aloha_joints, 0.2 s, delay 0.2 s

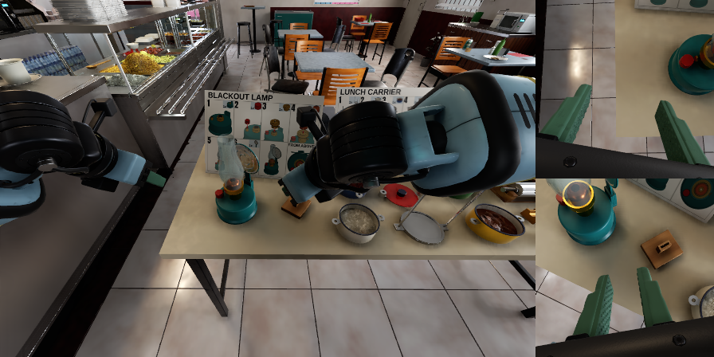R joints 125 34 -93 127 -111 75 60, 460 -56 1072, 51 24 -82, 58 -81 13, 26. L joints 88 56 -50 129 -119 100 44, 487 267 1074, 55 2 -83, -21 -96 -16, 66. Torso joints 449. Base. Head 0 43. Camera 171 0 1368, 73 0 -69, 0 -100 0
[1.542, 0.981, -0.875, 2.258, -2.082, 1.741, 0.777, 0.60, 2.185, 0.592, -1.621, 2.209, -1.934, 1.309, 1.039, 0.24, 0.449, 0.000, 0.000, 0.000, -0.002, 0.759]

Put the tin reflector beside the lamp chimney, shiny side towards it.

done
